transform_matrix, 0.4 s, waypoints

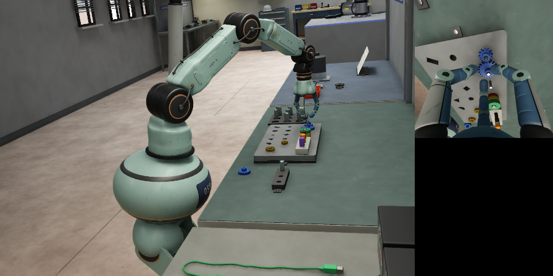R 372 492 65, 0 -1 -100, 76 -65 1, 28, tips 0 -22 146, 19 11 146, -19 11 146. Base. Camera 521 -1397 572, -28 92 -29, 96 26 -11
matrix: 0.654 0.757 -0.004 0.372 0.757 -0.654 -0.013 0.492 -0.013 0.005 -1.000 0.065; gripper: 0.028; thumb: 0.000 -0.022 0.146; index: 0.019 0.011 0.146; middle: -0.019 0.011 0.146
base: 0.000 0.000 0.000

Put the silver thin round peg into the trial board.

matrix: 0.654 0.757 -0.004 0.372 0.757 -0.654 -0.014 0.492 -0.013 0.006 -1.000 0.065
base: -0.013 0.042 0.000
